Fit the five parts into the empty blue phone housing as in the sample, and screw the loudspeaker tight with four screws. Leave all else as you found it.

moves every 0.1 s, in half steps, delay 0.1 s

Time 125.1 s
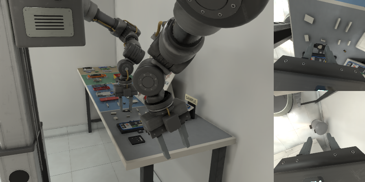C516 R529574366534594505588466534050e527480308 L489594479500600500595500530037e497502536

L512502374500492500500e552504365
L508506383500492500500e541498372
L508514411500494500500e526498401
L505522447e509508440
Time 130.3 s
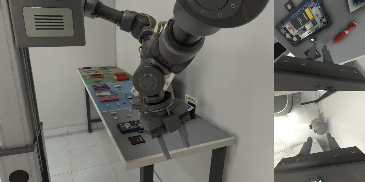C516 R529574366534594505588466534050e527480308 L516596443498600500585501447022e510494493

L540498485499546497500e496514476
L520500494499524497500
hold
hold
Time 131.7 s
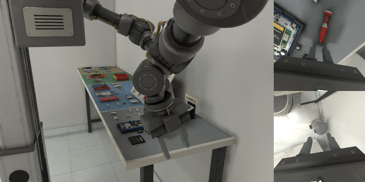C516 R529574366534594505588466534050e527480308 L523603441500600501567501426022e508500489

hold
hold
L500498500498500499493
hold
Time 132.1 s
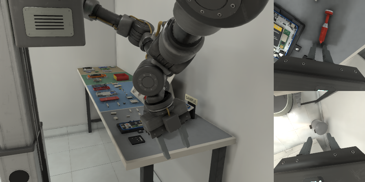C516 R529574366534594505588466534050e527480308 L523603441500600501567501426022e508500489

hold
L498500499500500500494
hold
L498500499500500500497
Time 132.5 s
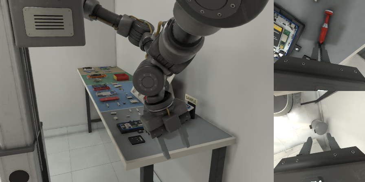C516 R529574366534594505588466534050e527480308 L523603441500600500567500426008e508500489

hold
L500500500500500500497
hold
hold
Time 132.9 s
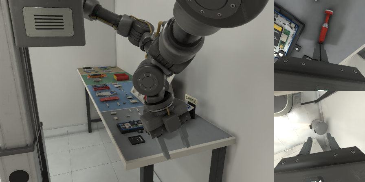C516 R529574366534594505588466534050e527480308 L523603441500600500568500426000e508500489

hold
hold
R498498515505508503500 L499486502500502500500
R495494535512516507500 L499470506498508499500
R493488566524530515500e538490542 L496454518489530495500
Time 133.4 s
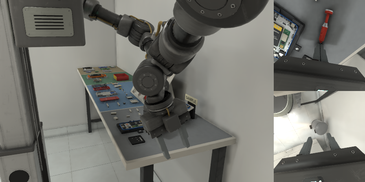C516 R529573368533594506589467531050e529480310 L523602440500600500567500426000e509498491

R490482593533542523497e541490548 L492448535480556490500
R486478618542552531500e540488553 L489452549473580483500
R484474633545560537500e537494551 L483462558470594477500
R482474637543562541500e536500557 L482468560469598470500
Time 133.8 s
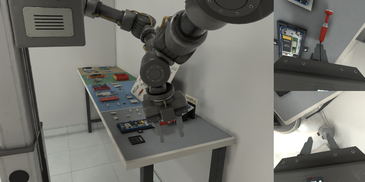C516 R527570387521596520598479496047e537478320 L521592447505599485531484406000e510489513

R482472637542564547500e531502557 L483468558471598463500
R483472635538562549500 L484468556472596457500
R486470634536560552496 L483466558474594451500
R484472633534558556500 L483466558477588446500
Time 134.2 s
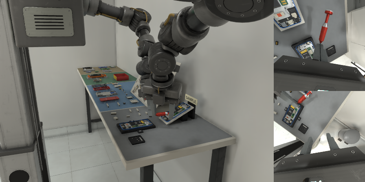C516 R524565414505591540587516454047e543479332 L518586459512591460462468414000e503483539

R485470632530556558495 L483466558479584443500e413514623
R483470631528556562500 L485468552480576441500e396536617
R485470632524552564500 L485472547483566443500e392542600
R483484623519544556500 L489478538487550452500e419526568
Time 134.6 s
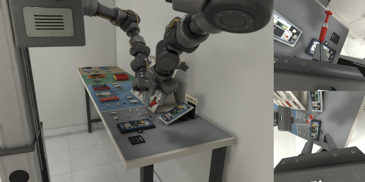C516 R521559440488580559550556434042e546485343 L515579469518578440414483452000e484488561

R485500606515532544500 L493486526492534467500e451512538
R486524580509518527500 L497494512495518481500e478504517
R488540558
R488548547
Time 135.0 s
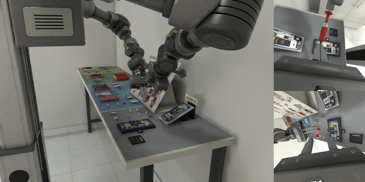C516 R518560460480571568520571432042e545495355 L513577474520571432404500472000e478489566

R486548543 L501498498
R489540538500502500500
R491532530
R495518516
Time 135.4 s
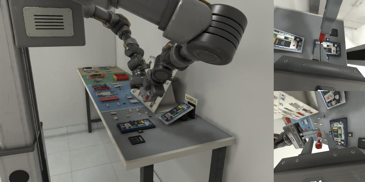C516 R515569468480570568520571432042e544501363 L514577474520571432404500472000e478489566

hold
hold
hold
R500500500
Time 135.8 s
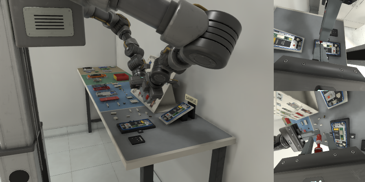C516 R515570469480570568519571432042e543502364 L514577474520571432404500472000e478489566

hold
hold
hold
R499510509498500499487
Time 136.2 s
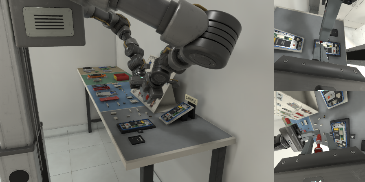C516 R515570469480570568519571432042e543502364 L514577474520571432404500472000e478489566

R496518518497500498484
R494522522
R496518518497500501500e499504525
R495512511
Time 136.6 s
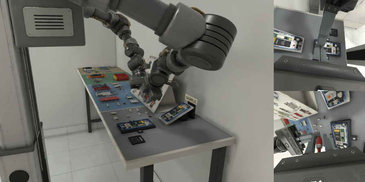C516 R514574473481572567520570431026e543504368 L514577474520571432404500472000e478489566

hold
hold
R500500500500500500474
hold
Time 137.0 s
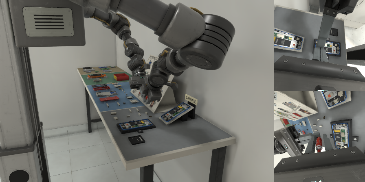C516 R514574473480572567520570431026e543504369 L513577474520571433404500472000e478489566

hold
R499502502
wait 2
L499496497498500499522
hold
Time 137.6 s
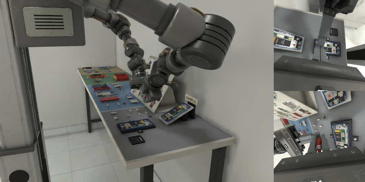C516 R514574473480572567520570431015e543504369 L513577474520571433404500472000e478489566

hold
hold
hold
hold
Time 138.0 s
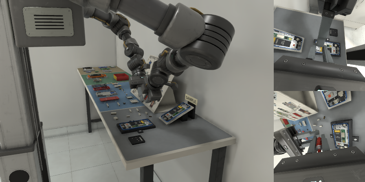C516 R514574473481572567520570431015e543504369 L513577474520571432404500472022e477489566

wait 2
L500494504
L496486514
R498504492497498498500 L487474537504500500500
R492510479490498494500 L472468560513498501500
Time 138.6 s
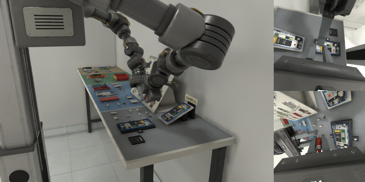C516 R514575473480572566520569431015e543504369 L513574477520571433404501472022e476486569

R482520454478496489500 L456474588527496498500e445452551
R471532428464494485500 L441490607543494496500e441458546
R465540408455492482500 L431504620554494496500e440468541
R460544396449490480500 L428510622559492496500e442482533
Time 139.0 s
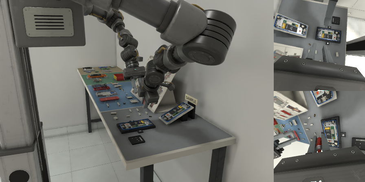C516 R509580461485586549528551419015e545500373 L502571497524585453405510469022e464478578

R461546392445488478500 L428510625559492496500
R462546390444488480500 L427510627560490494500e451496522
R465542396448490482500 L432508623557492495500e461500514
R469540408453490485500 L434506612554492496500e470514510
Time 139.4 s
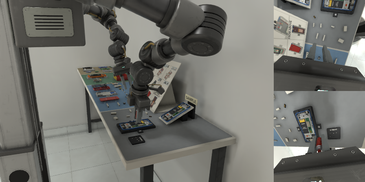C516 R501589440495599516539517410015e544497387 L488573521529595490408525470022e454477583

R479536435465492488500 L447504590544494497500e482518503
R490532463481496493500 L463502564533496497500e493514500
R498522487 L480502537520498498500
L492502516510498499500
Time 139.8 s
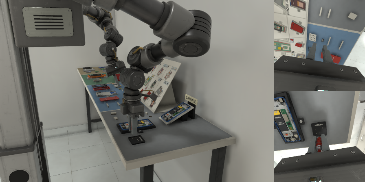C516 R499595431500600500543500410015e541500395 L480573535532594513409534475022e450479584

R500504500
hold
hold
hold
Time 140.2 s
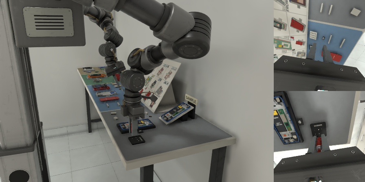C516 R499596431500600500543500410015e541501395 L480574535532594515410535475022e451479584

hold
hold
R503508499500494500500
R506518501500490500500
R504518500500488500500
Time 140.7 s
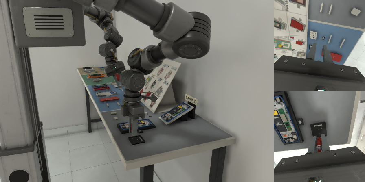C516 R499597431500600500545500411015e541501395 L480574535532594515410535475022e451479584

R502512501500490500500
R500506500500492500500
R498502499500494500500
R498502499500492500500
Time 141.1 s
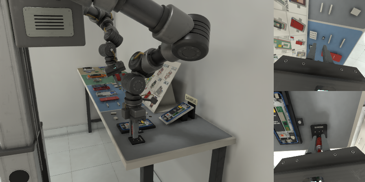C516 R499599432500600500551500414015e540502395 L480574535532594515410535475022e451479584

R498502499500492500500
R498502499499492502500
R498500499499492502500
R500486500
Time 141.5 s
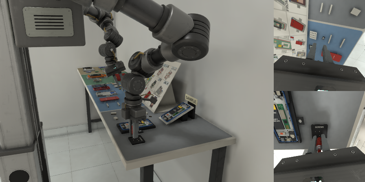C516 R499599432500600500555500416015e540502395 L480574535532594515410535475022e451479584

R498474508
R495470539
R488476573e482480571
R484486598e472484588
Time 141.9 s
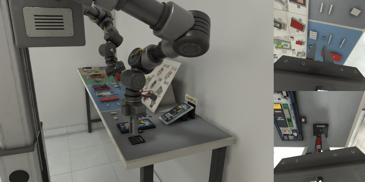C516 R499595436499600500556500417015e540498402 L480574535532594515410535475022e451479584

R485494606
R488502589
R492508563
R495512532
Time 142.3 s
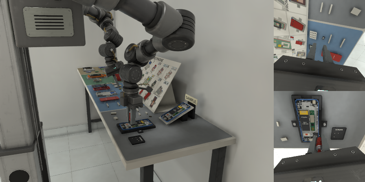C516 R496594455499600499556500417015e533498416 L480574536532594514410535474022e451479584

R498512511
R500510500
hold
hold
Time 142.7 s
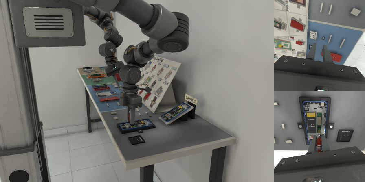C516 R496596457500600500556500417015e532499417 L480574535532594515410535475022e451479584

hold
hold
hold
hold
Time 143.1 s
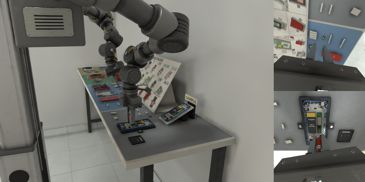C516 R495596457500600500556500417015e532499417 L480574535532594515410535475022e451479584

R500498500500458500500
R500498500500414500500e501486510
R498500499500388500500e500488507
R498500499500386500500e499504497
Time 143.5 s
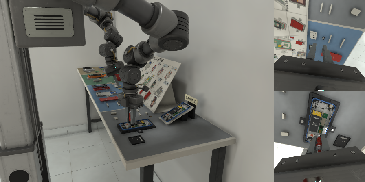C516 R495596457500600500587500451015e532497418 L480574535532594515410535475022e451479584

R500500500500384500500
R501500498500386500500e501502498
R500498500500386500500e501500498
R498500499500386500500e500508493
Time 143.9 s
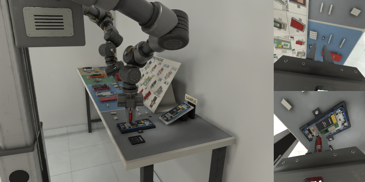C516 R495596457500600500597500526015e532497418 L480574535532594515410535475022e451479584

R500500500500386500500e500498500
R501500498500386500500e500500500
R500500500500386500500e501496503
R500500500500386500500e500500500
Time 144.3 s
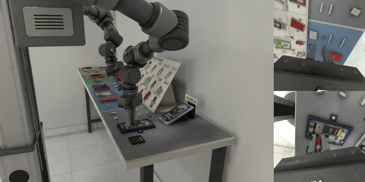C516 R495596457500600500550500586015e532497418 L480574535532594515410535475022e451479584

R500500500500386500500
R501500498500392500500
R501500498500428500500
hold
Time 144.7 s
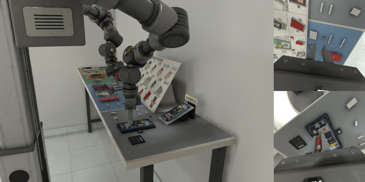C516 R496596457500600500485500599015e532494420 L480574535532594515410535475022e451479584

R500498500500494500500
hold
hold
R498500499
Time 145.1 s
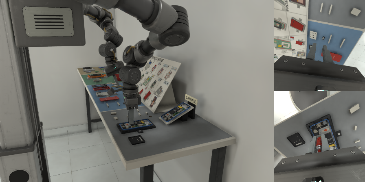C516 R496596457500600500482500598015e532494420 L480574535532594515410535475022e451479584

hold
hold
R500500500
hold
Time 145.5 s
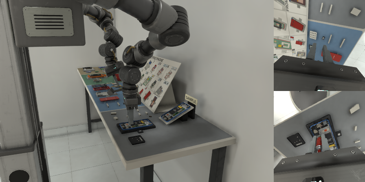C516 R495596457500600500482500598015e532494420 L480574535532594515410535475022e451479584

hold
R500500500500482500500
R500502500500468500500
R500502500500478500500
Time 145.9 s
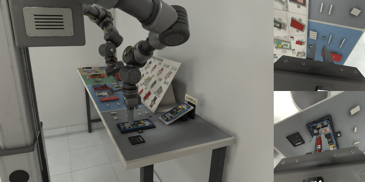C516 R496596457500600500472500596015e532493421 L480574535532594515410535475022e451479584

R498502499500502500500
R498500499500518500500
R500500500500522500500
R500500500500520500500
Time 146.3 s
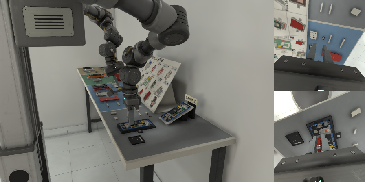C516 R495597457500600500478500598015e532494421 L480574535532594515410535475022e451479584

R500500500500520500500
R500500500500520500500
R500500500500520500500
R501500498500520500500
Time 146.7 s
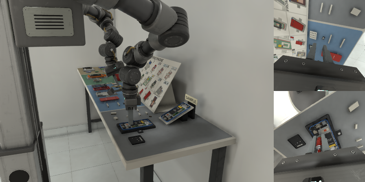C516 R495597457500600500491500600015e532495420 L480574535532594515410535475022e451479584

R501500498500520500500
R500500500500520500500
R500502500500520500500
R500502500500522500500
